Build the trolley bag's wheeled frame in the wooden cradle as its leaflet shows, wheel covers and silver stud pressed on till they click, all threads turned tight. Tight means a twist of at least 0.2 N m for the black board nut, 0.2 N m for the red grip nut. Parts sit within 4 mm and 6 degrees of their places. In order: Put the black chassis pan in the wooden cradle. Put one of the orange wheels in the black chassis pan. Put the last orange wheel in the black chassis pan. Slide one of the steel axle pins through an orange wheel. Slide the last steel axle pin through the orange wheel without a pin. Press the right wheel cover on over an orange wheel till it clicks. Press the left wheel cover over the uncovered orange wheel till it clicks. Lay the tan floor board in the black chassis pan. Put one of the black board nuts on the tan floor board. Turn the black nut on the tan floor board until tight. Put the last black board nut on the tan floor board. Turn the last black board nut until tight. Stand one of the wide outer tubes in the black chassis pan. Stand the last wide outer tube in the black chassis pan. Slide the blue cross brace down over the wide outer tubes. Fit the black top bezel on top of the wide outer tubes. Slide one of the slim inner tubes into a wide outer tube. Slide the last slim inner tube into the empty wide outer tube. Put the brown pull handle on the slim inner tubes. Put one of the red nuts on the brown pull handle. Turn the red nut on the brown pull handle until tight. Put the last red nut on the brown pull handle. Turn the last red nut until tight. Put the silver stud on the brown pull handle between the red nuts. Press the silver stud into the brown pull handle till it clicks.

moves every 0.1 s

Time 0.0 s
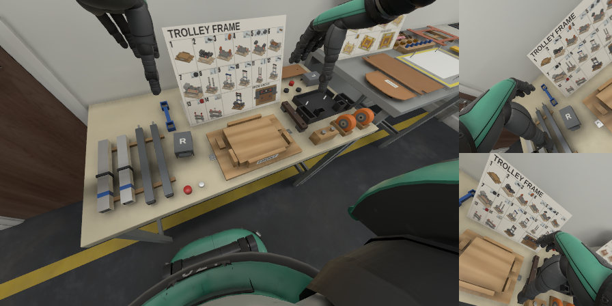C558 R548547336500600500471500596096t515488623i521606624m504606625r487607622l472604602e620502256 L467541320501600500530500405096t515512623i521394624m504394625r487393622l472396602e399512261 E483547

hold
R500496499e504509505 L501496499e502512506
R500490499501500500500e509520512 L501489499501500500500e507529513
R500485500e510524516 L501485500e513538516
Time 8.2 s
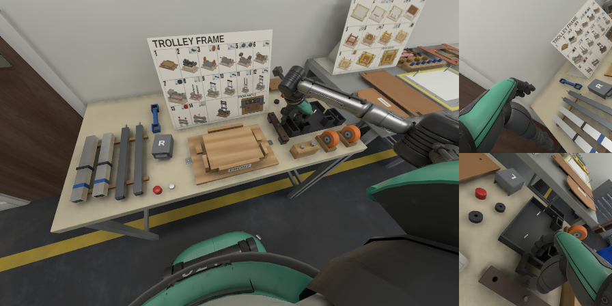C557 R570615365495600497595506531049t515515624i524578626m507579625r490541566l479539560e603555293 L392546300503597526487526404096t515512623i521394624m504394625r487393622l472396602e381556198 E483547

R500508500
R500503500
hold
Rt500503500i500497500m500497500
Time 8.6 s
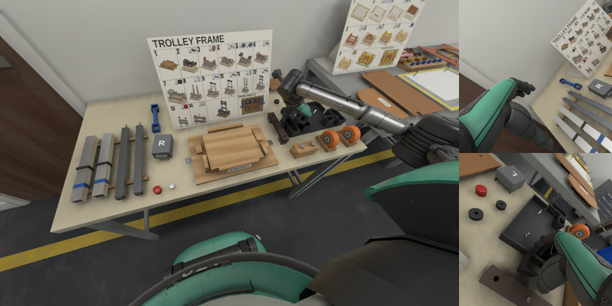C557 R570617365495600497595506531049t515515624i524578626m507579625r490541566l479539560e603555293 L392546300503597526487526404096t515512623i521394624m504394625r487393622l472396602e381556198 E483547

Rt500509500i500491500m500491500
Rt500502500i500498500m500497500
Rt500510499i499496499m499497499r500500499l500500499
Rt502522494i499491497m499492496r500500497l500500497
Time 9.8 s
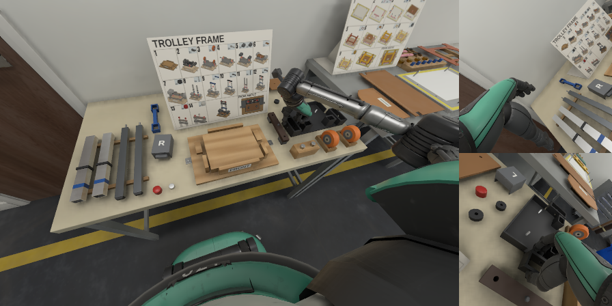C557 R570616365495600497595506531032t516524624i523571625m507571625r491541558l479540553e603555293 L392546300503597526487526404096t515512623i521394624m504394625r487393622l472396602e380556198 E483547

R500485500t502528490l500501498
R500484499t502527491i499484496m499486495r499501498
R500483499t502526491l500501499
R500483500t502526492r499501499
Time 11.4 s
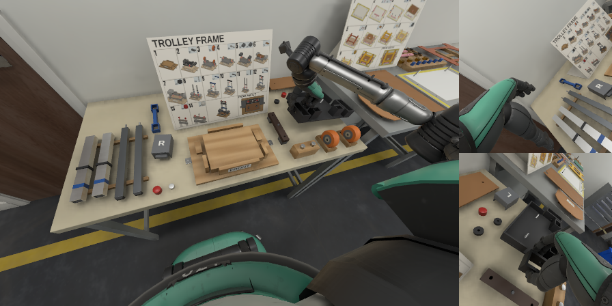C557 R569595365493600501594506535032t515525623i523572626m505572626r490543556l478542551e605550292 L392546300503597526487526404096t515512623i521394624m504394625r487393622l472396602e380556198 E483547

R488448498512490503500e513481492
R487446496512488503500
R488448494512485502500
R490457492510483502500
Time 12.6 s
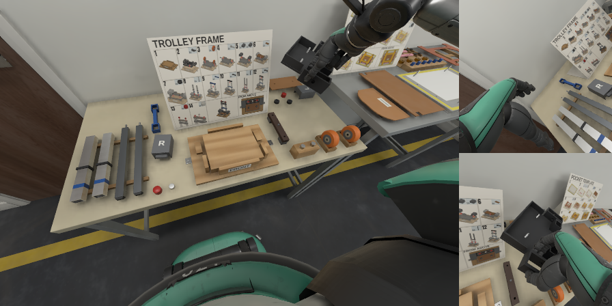C557 R561558356478596514545497589032t516525624i523572626m507571625r490543556l478542551e622529270 L392546300503597526487526404096t515512623i521394624m504394625r487393622l472396602e380556198 E483547

R499482488504480499500
R499481489503480499500
R499482489503480499500
R500482488504480499500
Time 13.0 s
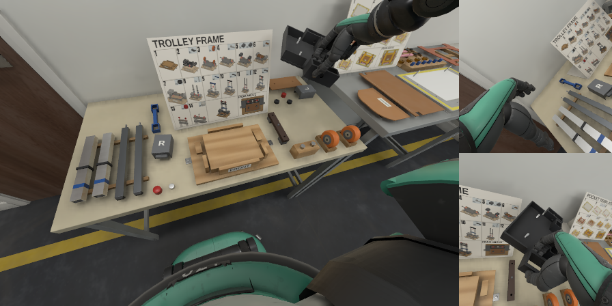C557 R561551351475596511518494598032t516525624i523572626m507571625r490543556l478542551e625523260 L392546300503597526487526404096t515512623i521394624m504394625r487393622l472396602e380556198 E483547

R500482488504480499500
R499482488504480499500t499527491e503496481
R499482489504480499500e502500486
R499484490504480499500
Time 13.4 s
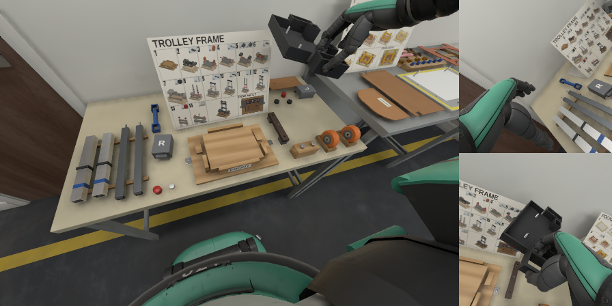C557 R560544347474596507490490599032t515525623i523572625m507572626r490543556l478542551e626521253 L392546300503597526487526404096t515512623i521394624m504394625r487393622l472396602e380556198 E483547

R498488490503479499500
R496494492503479499500
R494500494504480499500
R492507496504480498500
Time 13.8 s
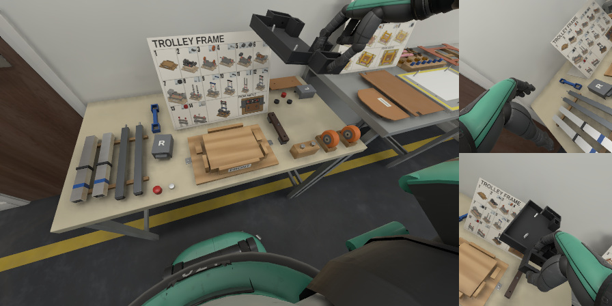C557 R559543344475597503462487592032t514525623i523571625m507572626r490543556l478542551e626521252 L392546300503597526487526404096t515512623i521394624m504394625r487393622l472396602e380556198 E483547

R491514497504480498500t502528491
R490519499503480498500
R489522500503480498500
R489523500503480497500
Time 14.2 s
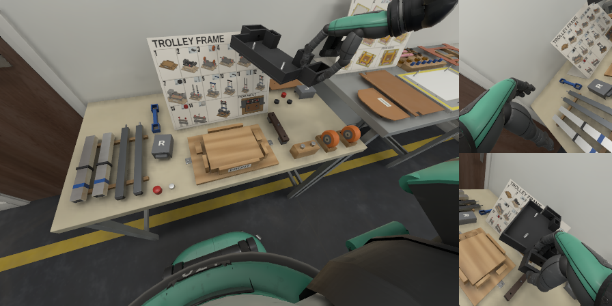C557 R555551343479598499437487577032t515525623i523572625m507572626r490543556l478542551e626523255 L392546300503597526487526404096t515512623i521394624m504394625r487393622l472396602e380556198 E483547

R488523500504480498500
R489523500504480499500
R489523500504480499500
R489524500504480498500
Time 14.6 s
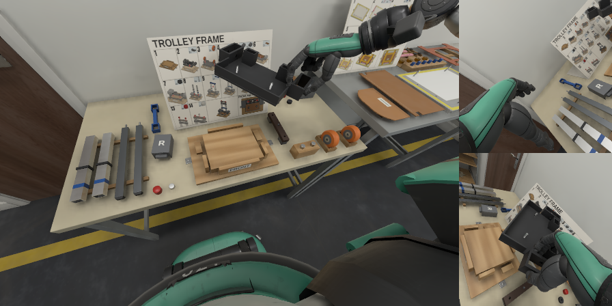C557 R550562343483598498418487556032t514525623i523571625m507572626r490543556l478542551e625526261 L392546300503597526487526404096t515512623i521394624m504394625r487393622l472396602e380556198 E483547

R488524500504480498500
R488523500503480498500
R489523500503480498500
R489523500503481499500t503527491m499483492
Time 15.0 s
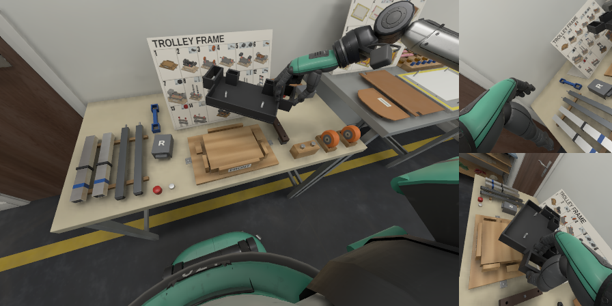C557 R546572343488599497405489530032t514525623i523571625m507572626r490543556l478542551e623530269 L392546300503597526487526404096t515512623i521394624m504394625r487393622l472396602e381556198 E483547

R489523500503481499500
R488524500503480498500
R488524500503480498500
R488523500503480498500t504529491m499482492
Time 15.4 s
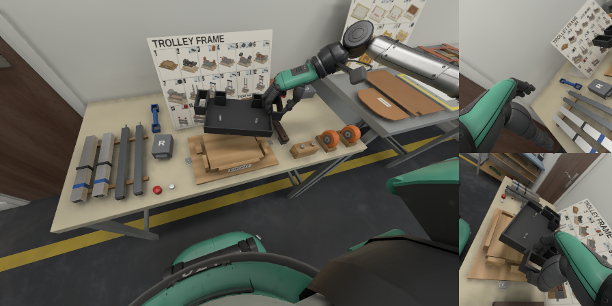C557 R541582343492600498400492503032t514525623i523571625m507572625r490543556l478542551e618535278 L392546300503597526487526404096t515512623i521394624m504394625r487393622l472396602e381556198 E483547

R489523500503480498500
R490523499503481498500
R491523499502483498500
R493522500502488499500
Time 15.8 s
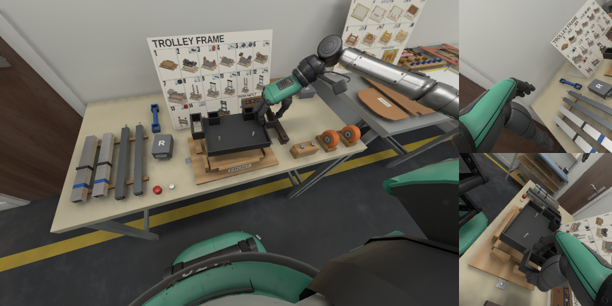C557 R537592344497600500403497477032t515525624i523571625m506572625r490543556l478542551e613541285 L392546300503597526487526404096t515512623i521394624m504394625r487393622l472396602e381556198 E483547

R496522500501493500500
R498517499
R500508499e499499502
hold
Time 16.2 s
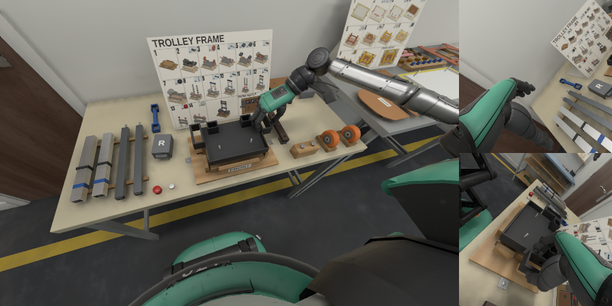C557 R537598343498600501404498474032t515525624i523571625m506572625r490543556l478542551e611543287 L392546300503597526487526404096t515512623i521394624m504394625r487393622l472396602e380556198 E483547

Rt504528491
hold
hold
hold
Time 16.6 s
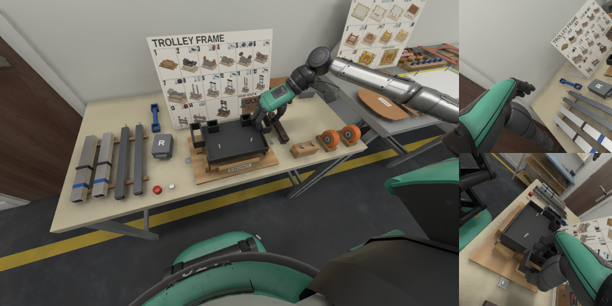C557 R537598343498600501404498474032t515525624i523571625m506571625r490543556l478542551e612542287 L392546300503597526487526404096t515512623i521394624m504394625r487393622l472396602e380556198 E483547

hold
R500498499
hold
R500498499499500502500
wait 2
R499502500498498501500
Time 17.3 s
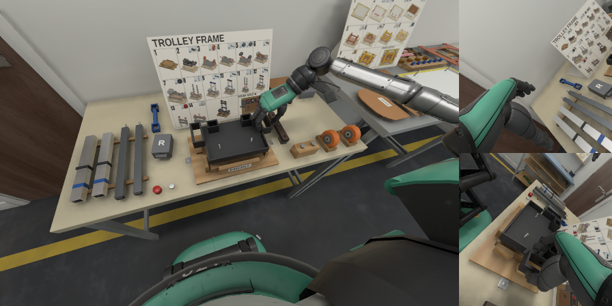C557 R537598343497600500404497474032t515525624i523571625m506571625r490543556l478542551e612542287 L392546300503597526487526404096t515512623i521394624m504394625r487393622l472396602e380556198 E483547

R498506500497497501500
R498508500
R499507500499499501500
R499504499
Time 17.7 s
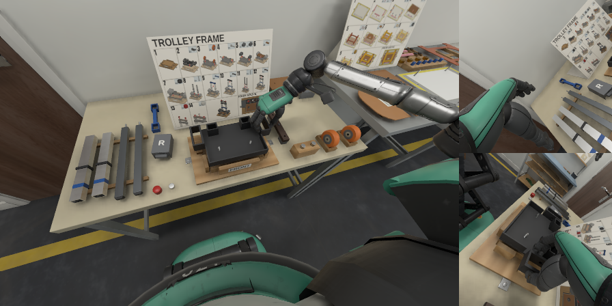C557 R536601343498600498404497471032t516524624i523571625m506571625r490543556l478542551e610544289 L392546300503597526487526404096t515512623i521394624m504394625r487393622l472396602e381556198 E483547

R498502497
R499501497499500502500
R500503498498500502500
R500504500497500502500
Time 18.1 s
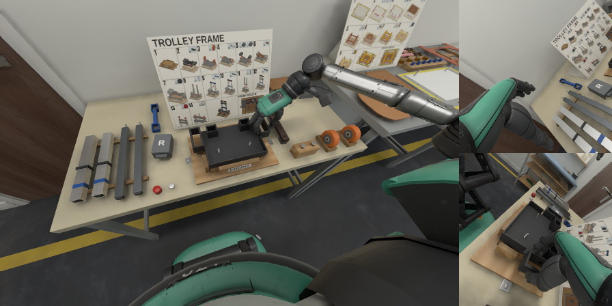C557 R536603343497600497404497471032t516524624i523571625m506571625r490543556l478542551e610544289 L392546300503597526487526404096t515512623i521394624m504394625r487393622l472396602e381556198 E483547

R500505500496500503500
R500505500496500503500
R500504500497500503500
R500502500498500502500
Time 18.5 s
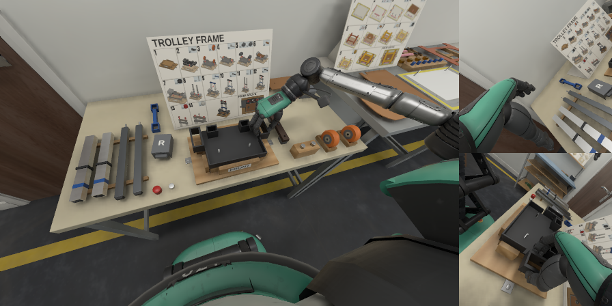C557 R536605343495600492404493471032t515524624i523571625m506571625r490543556l478542551e609546290 L392546300503597526487526404096t515512623i521394624m504394625r487393622l472396602e380556198 E483547

hold
hold
hold
R500500500498499500500t502529491
R500501501497499500500
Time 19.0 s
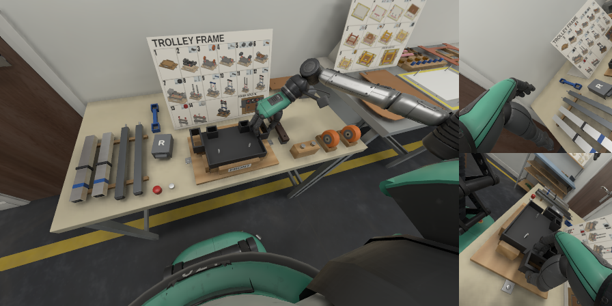C557 R536606343495600491405493471032t515524624i523571625m506571625r490543556l478542551e608546290 L392546300503597526487526404096t515512623i521394624m504394625r487393622l472396602e380556198 E483547

R500501501
R500499501
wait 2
R500499500
hold
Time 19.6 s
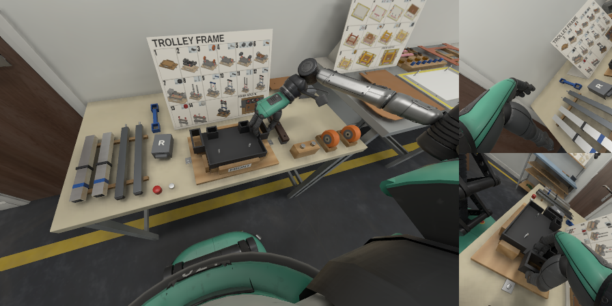C557 R536606343496599490405493471032t515524624i523571625m506571625r490543556l478542551e607547291 L392546300503597526487526404096t515512623i521394624m504394625r487393622l472396602e380556198 E483547

R500500500500500499500t502522494i499486496m500486494
Rt500508498i500495499m500495498
Rt500499500i500501500m500501500
Rt500499500i500501500
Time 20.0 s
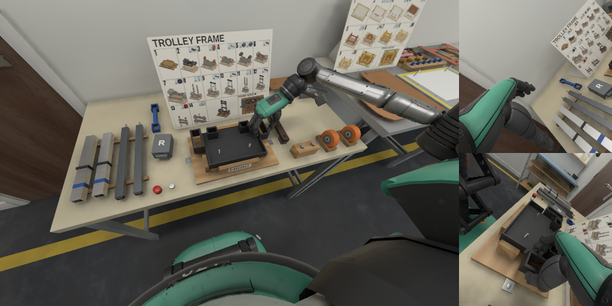C557 R536606343498599490405495470035t515522624i523573625m506573625r490543556l478542551e607547292 L392546300503597526487526404096t515512623i521394624m504394625r487393622l472396602e381556198 E483547

Rt500499500i500502500m500502500
Rt500498500i500502500m500502500
Rt500494500i500505500m500505500r500499501l500499501
Rt500490500i500507500m500508500r500500503l500500503
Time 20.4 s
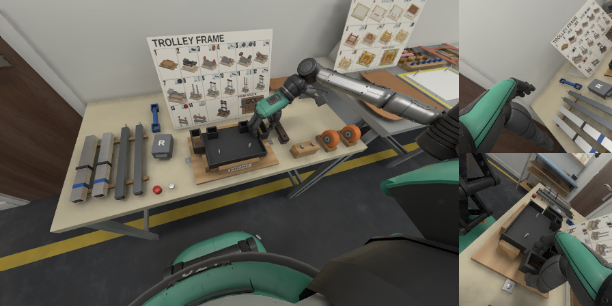C557 R536606343497599490405494471044t515518624i523577625m506577625r490542557l478541552e607547292 L392546300503597526487526404096t515512623i521394624m504394625r487393622l472396602e380556198 E483547

Rt500492500m500506500r500499504l500499504
Rl501497504
Rr500497504l501498504
Rt500500501r500498504l501499504
